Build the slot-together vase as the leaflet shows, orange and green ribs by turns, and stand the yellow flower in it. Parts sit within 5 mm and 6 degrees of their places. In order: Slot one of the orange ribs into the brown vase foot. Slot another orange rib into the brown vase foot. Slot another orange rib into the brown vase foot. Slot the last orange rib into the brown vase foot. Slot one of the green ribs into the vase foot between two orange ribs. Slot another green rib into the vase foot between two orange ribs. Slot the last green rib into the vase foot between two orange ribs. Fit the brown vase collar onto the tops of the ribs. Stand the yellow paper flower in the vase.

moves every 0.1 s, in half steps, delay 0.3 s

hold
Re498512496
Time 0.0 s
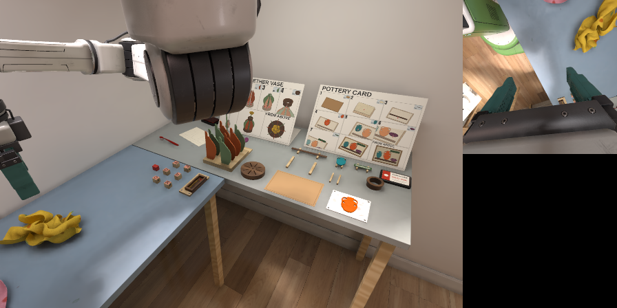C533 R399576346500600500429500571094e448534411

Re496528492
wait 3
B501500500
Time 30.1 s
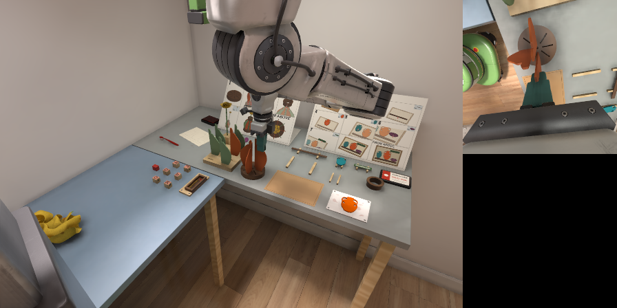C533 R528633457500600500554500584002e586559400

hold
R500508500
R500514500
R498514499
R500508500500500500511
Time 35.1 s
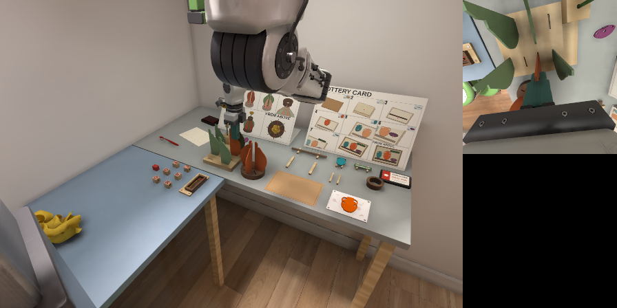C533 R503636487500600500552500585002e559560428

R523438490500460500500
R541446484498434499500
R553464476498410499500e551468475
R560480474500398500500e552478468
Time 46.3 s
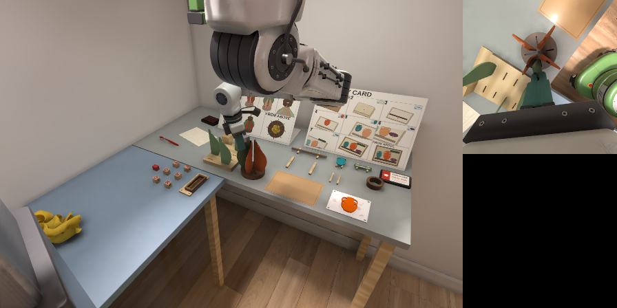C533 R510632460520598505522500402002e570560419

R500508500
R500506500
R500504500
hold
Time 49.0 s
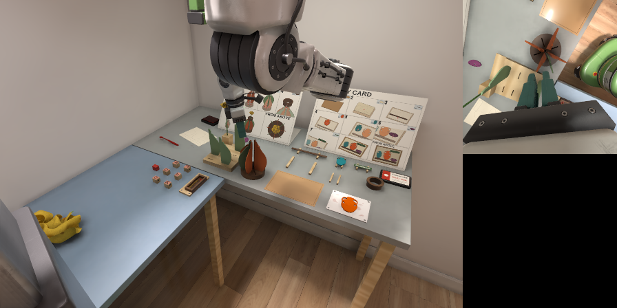C533 R510620469515599500502500400017e570556422

R494506570507544511500
R495502545505526507500
R498502522503512503500
hold
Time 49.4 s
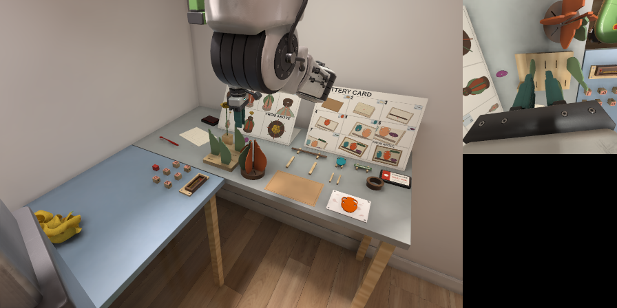C533 R508621491502600498456499410023e561558428

hold
hold
R499514502
R500532503
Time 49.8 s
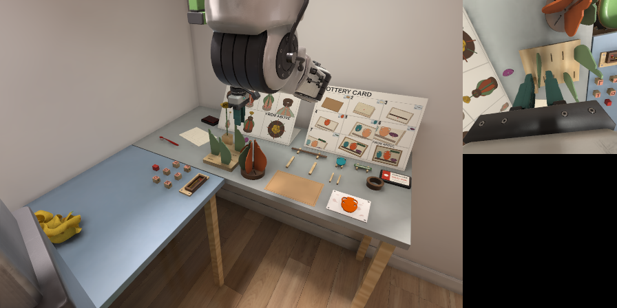C533 R508621495500600500448500414023e558558429

R499554502
R498562499
R497552497
R500532500
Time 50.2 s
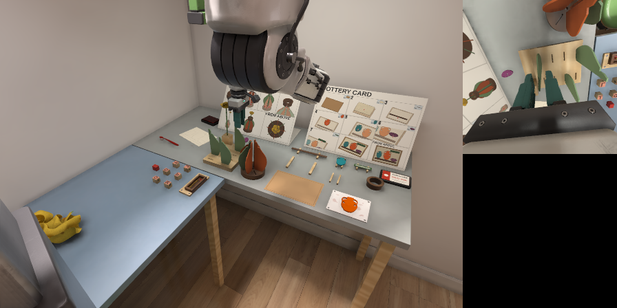C533 R508626495501600500448500414023e557560429

R500514500
hold
hold
R501500498500502500477
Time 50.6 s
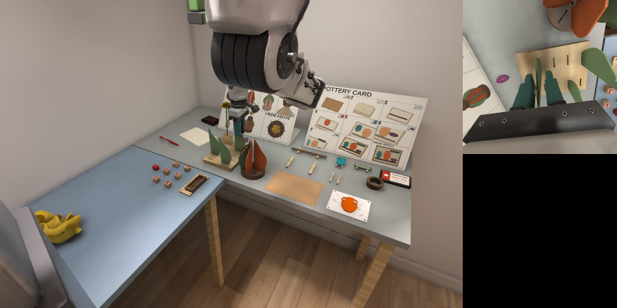C533 R508636495500600500449500414023e554564428

hold
hold
R500498500
hold
hold
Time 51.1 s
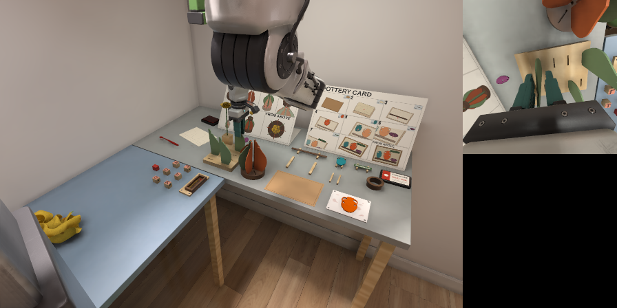C533 R508636495500600500448500415023e555564428

hold
hold
R500484500
R500466500500496500500
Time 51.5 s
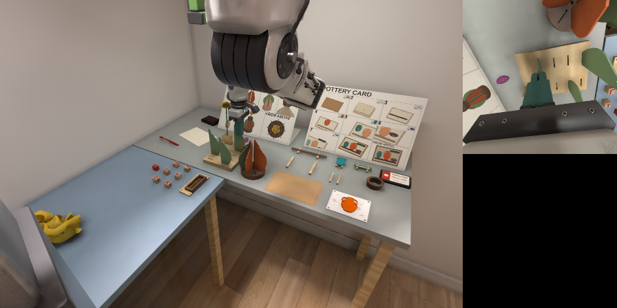C533 R508636495500600500448500415002e555564428

R502448494502478501500
R504440488500456500500
R510448482500428500500
R513466477498408499500
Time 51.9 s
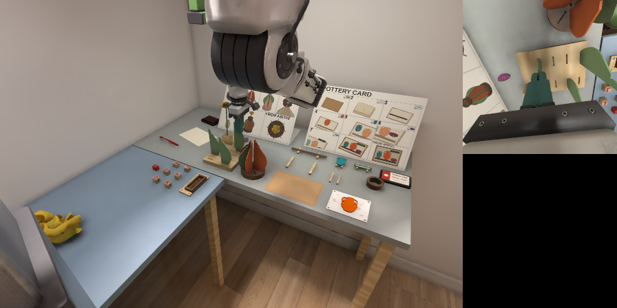C533 R508631495500600500450500413002e555563428

R514482473498398499500
R514488473499396502500
R514494473499396502500
R514496473500396500500
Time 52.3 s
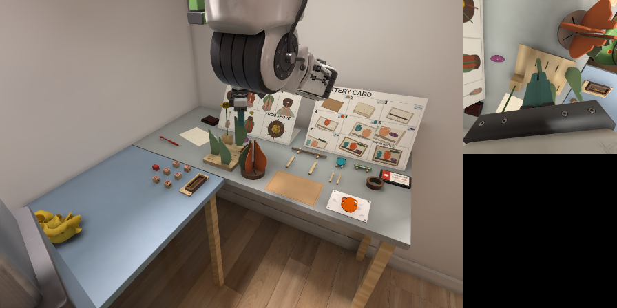C533 R510622491501600500502500400002e562557428

R511498473500396500500e524488486
R513500472500396500500e523490485
R514504470500396500500e524490483
R515510469500398500500
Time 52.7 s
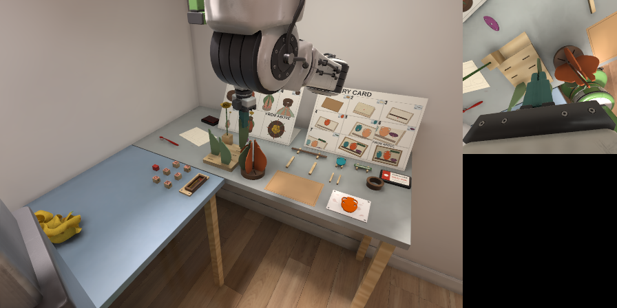C533 R513621485500600500570500429002e568553425

R515526463498410499500
R512538460500426500500
R508538468500454500500
R504530480500480500500
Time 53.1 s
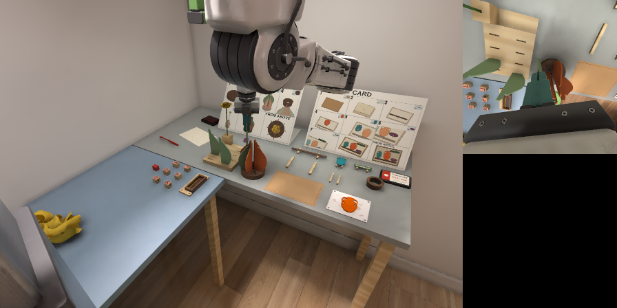C533 R516623479500600500600500494002e573551422

R500516490
hold
hold
hold
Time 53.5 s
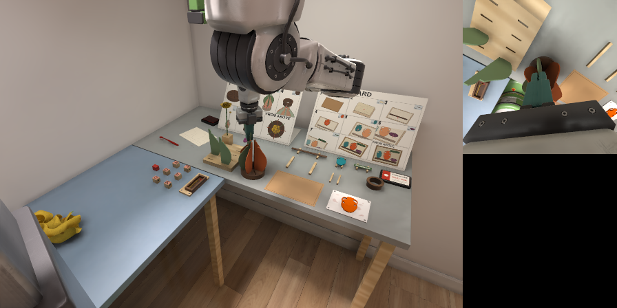C533 R517630473500600500598500522002e576552418

R505502494
R507506488
R506508487
R505506491
R504506495
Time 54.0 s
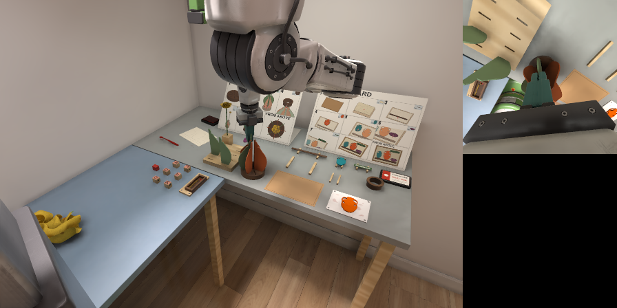C533 R518630472500600500598500522002e576553417

R501506498
R500508500
R500506500
R498504499
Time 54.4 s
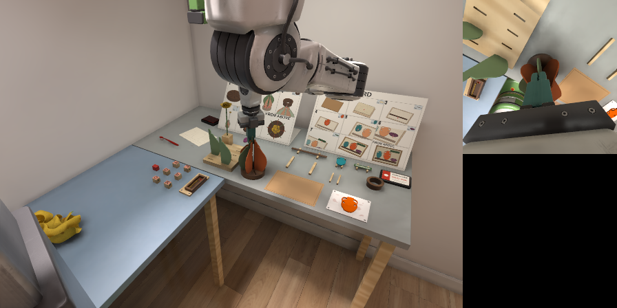C533 R519632471500600500598500522002e577554416

hold
hold
R500500500
hold
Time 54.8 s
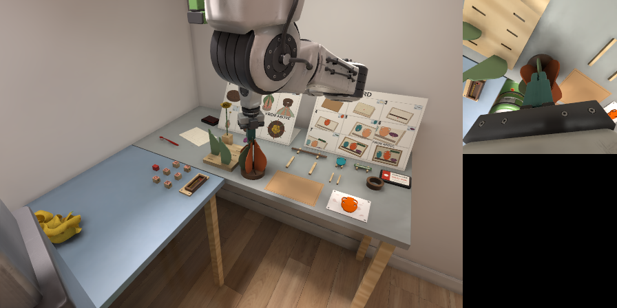C533 R519633471500600500598500522002e577554415

R500504500
R500510500
R500512500
R500510500
R500506500500500500511
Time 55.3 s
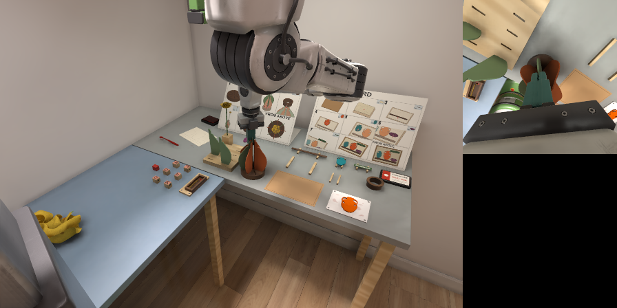C533 R519634471500600500598500522002e577554416

hold
hold
hold
hold
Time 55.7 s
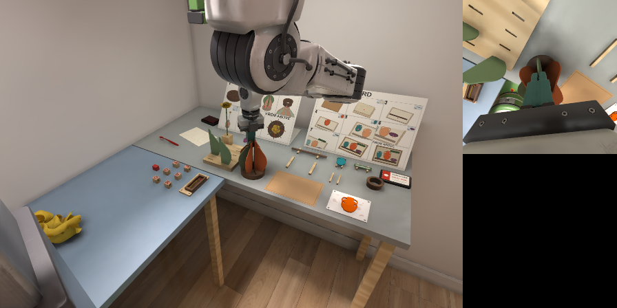C533 R519636471500600500598500522002e576556416

hold
hold
hold
R498498499
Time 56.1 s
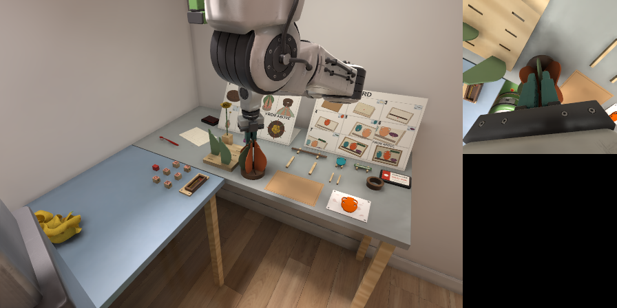C533 R519636471500600500598500522013e576556416

R498486499
R500470500
R500446500
R497428500500496500510
R480430509500486500500
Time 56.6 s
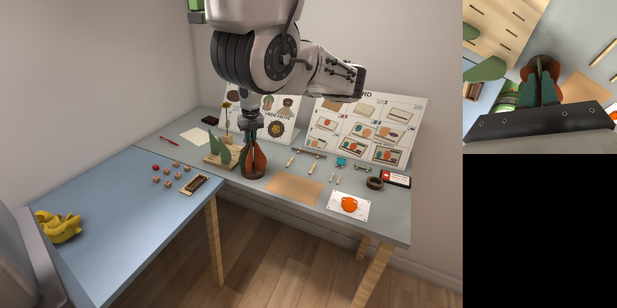C533 R518634471500600500598500522013e576555416

R458450520500474500500
R427476533500458500500
R407492545500444500500
R393504552500436500500e406502571
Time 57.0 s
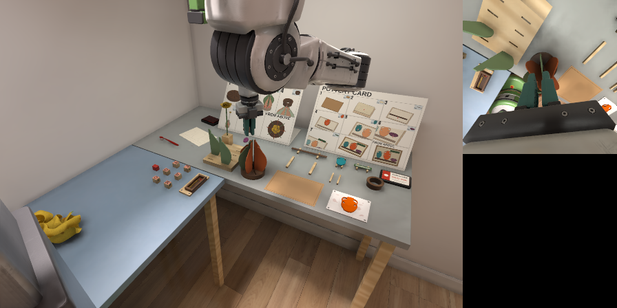C533 R516621472500600500596500528013e578548418

R393508552500436500500
R405510544500442500500
R423508535500452500500
R446504526500466500500
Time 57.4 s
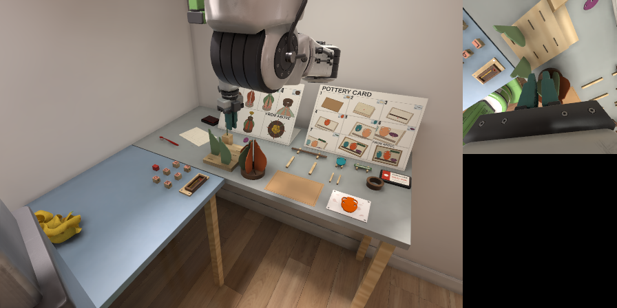C533 R497620482500600500577500563014e564546431

R466502516502478501500
R485500509
hold
R500500500500500500500
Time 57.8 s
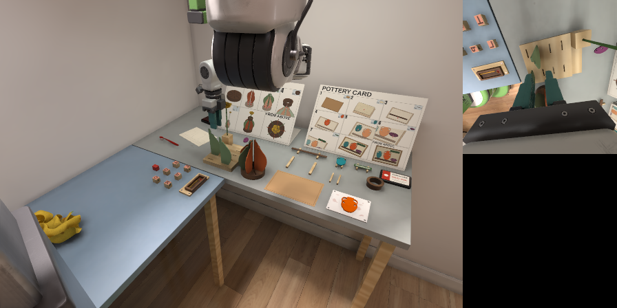C533 R482621489500600499554500584023e547546440

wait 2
R498514499
R498532496
R498554496
R500562500
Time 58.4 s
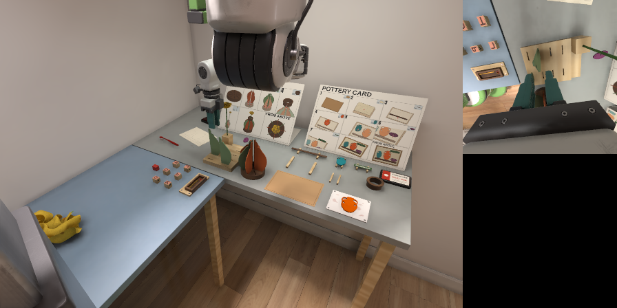C533 R481621489500600500552500586023e545546441

R500552500
R502532501
R500514500
R500504500
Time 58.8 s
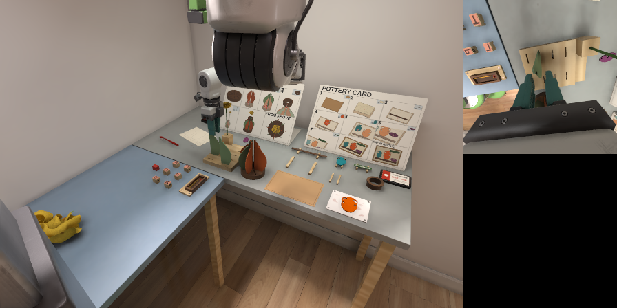C533 R481631489500600500552500586023e543551440

hold
R501500498500500500477
hold
hold
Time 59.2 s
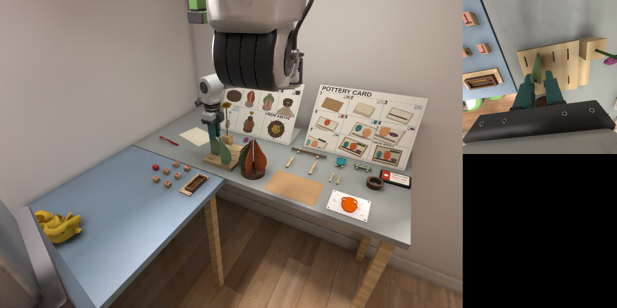C533 R481636489500600500552500586023e542553439

R500498500
hold
hold
hold
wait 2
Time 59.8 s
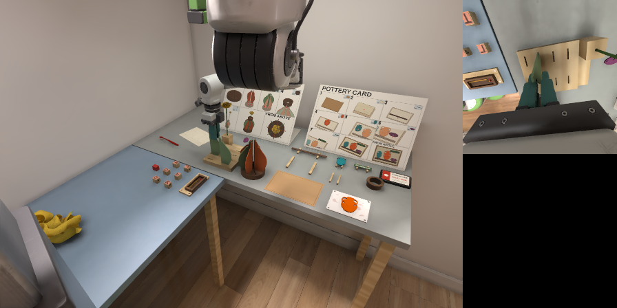C533 R481636489500600500552500586006e542553439

hold
R500486500
R501466498
R509438495
R520418488
R532398480
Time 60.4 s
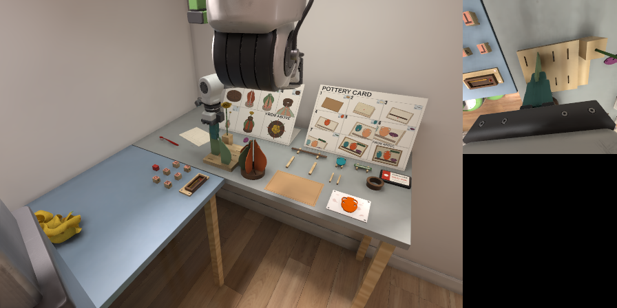C533 R481635489500600500552500586002e542553439

R543390473e564448485
R553392463500506500500
R561400454498514499500
R569418437497528500500
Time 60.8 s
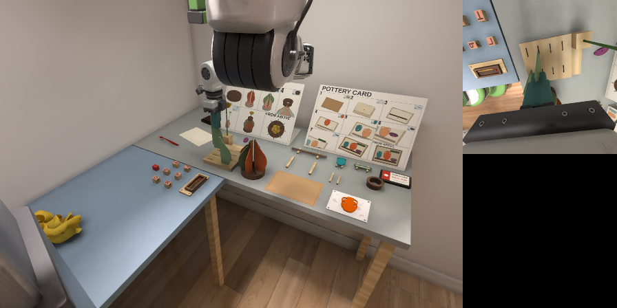C533 R485619487500600500552500586002e550544439

R576438425497540500500
R581462413500552500500
R581480406500558500500
R581502403497564500500e582516409
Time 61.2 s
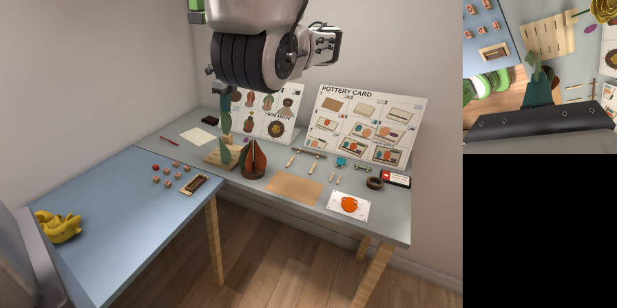C533 R497598477500600500560500580002e566534432

R578522407497564500500
R562550427498554499500
R543576453500540500500
R520602482500522500500
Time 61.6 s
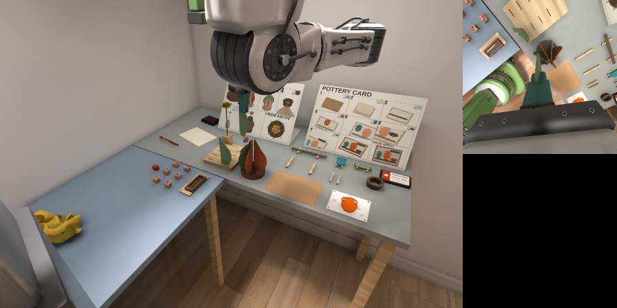C533 R514594458500600501587500550002e584532415

R506614502
R496608512
R496590512
R497564507
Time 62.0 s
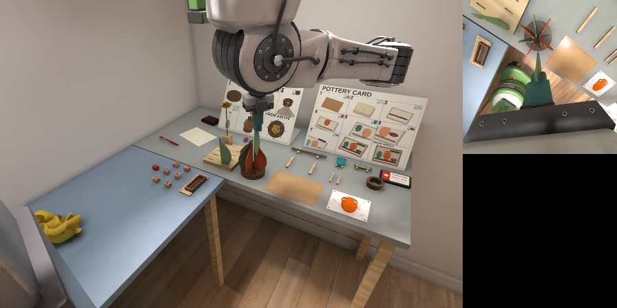C533 R523608448500600500597500522002e591542402

R498540506
R499518502500500500500
hold
hold
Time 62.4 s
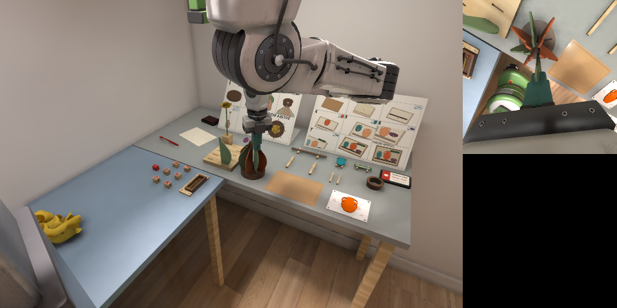C533 R523628450500600500598500522002e588552402

R500498500
hold
R501500506
R500504513
R499506514
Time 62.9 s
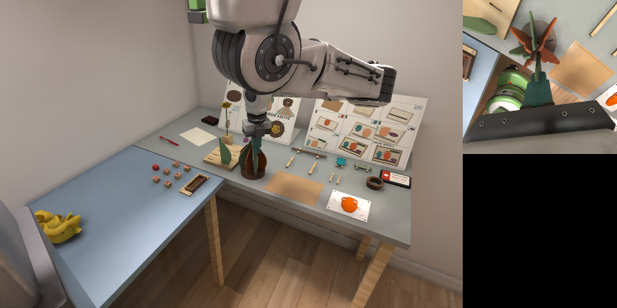C533 R522630450500600500598500522002e587553402

R500508510
R501506506
R500506503
R499506502
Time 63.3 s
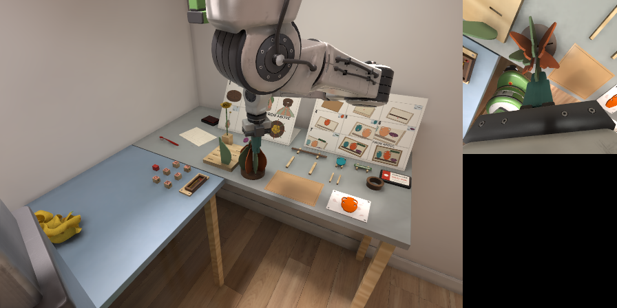C533 R522631452500600500598500522002e586553404

R500508500
hold
R500502500
hold
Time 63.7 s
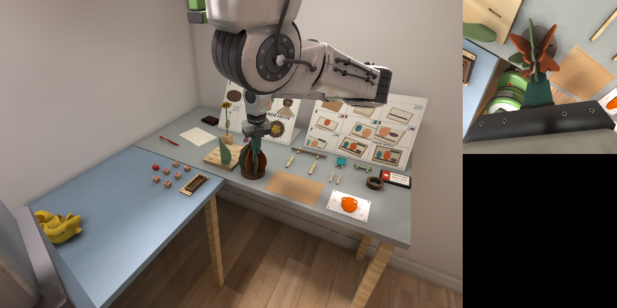C533 R522633453500600500598500522002e586554404

hold
R500508500
R500514500
R498514499
R500508500500500500511
R500504500
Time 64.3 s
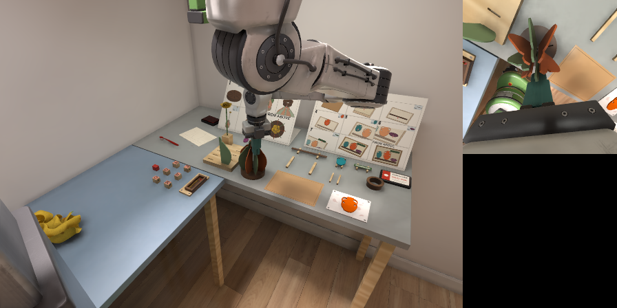C533 R523634453500600500598500522002e586555404

hold
hold
hold
hold
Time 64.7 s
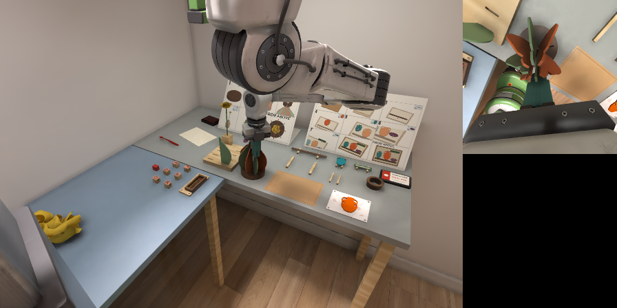C533 R522636453500600500598500522002e585556404

hold
hold
hold
R500484500
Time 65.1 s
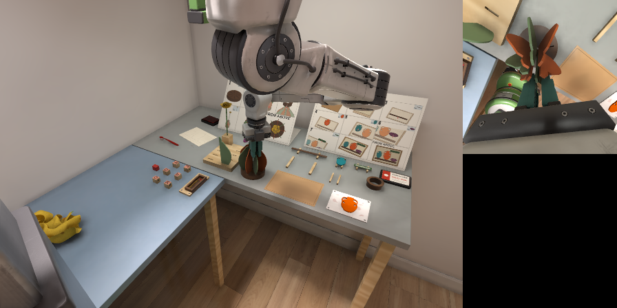C533 R522636453500600500598500522013e585556404

R500464500e507490498
R500440500
R493424502500496500510
R472432516500478500500
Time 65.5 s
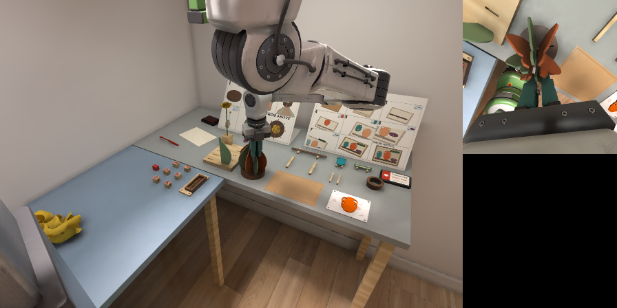C533 R522635453500600500598500522013e585555404

R446456531500458500500
R418484547500436500500
R402502557500424500500
R402508557500424500500
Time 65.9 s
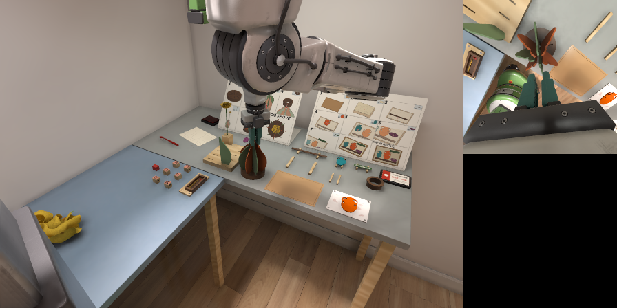C533 R520621454500600500596500528014e586549407

R416508550500436500500
R441506535500454500500
R464504522502470501500
R484502510502486501500
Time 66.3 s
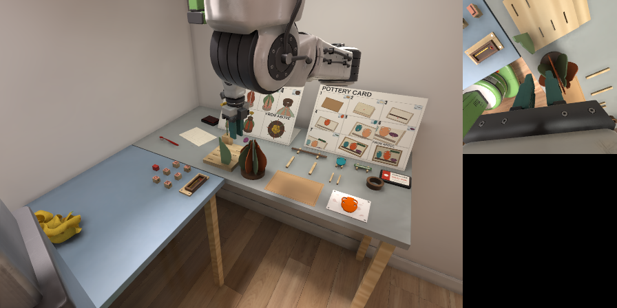C533 R502620465500600500571500570023e572546424

hold
hold
hold
hold
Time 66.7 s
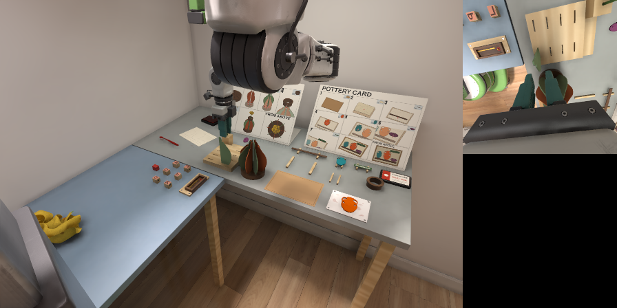C533 R493621471500600500552500586023e563545431

R501514498
R500532497
R501554498
R500562500
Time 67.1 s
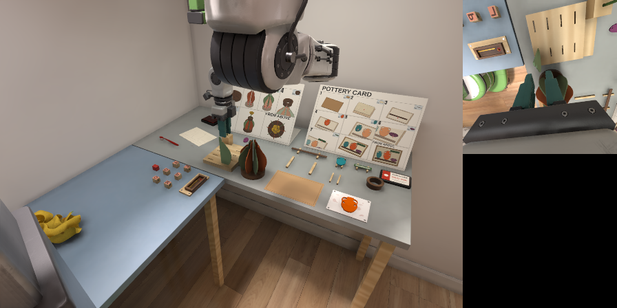C533 R493622471500600500552500585023e563545431

R500552500
R500532500
R502514501
hold
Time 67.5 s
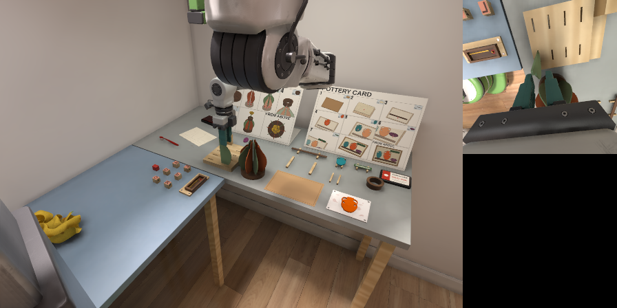C533 R493633470500600500552500585023e562550430

hold
R498498499500500500477
hold
hold
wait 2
